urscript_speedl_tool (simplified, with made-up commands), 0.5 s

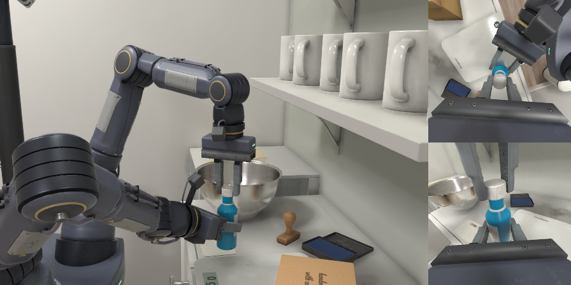R 35 404 905, 67 34 66, 70 0 -71, 44. L 34 320 904, 1 100 0, -94 1 35, 29. Camera 526, 0 23 97, 100 -1 0

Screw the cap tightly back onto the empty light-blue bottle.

right: speedl(in_tool([-0.004, 0.001, 0.001, 0.00, 0.00, 0.00]), a=5)
right: rq_move(166)
left: speedl(in_tool([0.000, 0.000, -0.014, 0.00, 0.00, 0.00]), a=5)
left: rq_move(202)
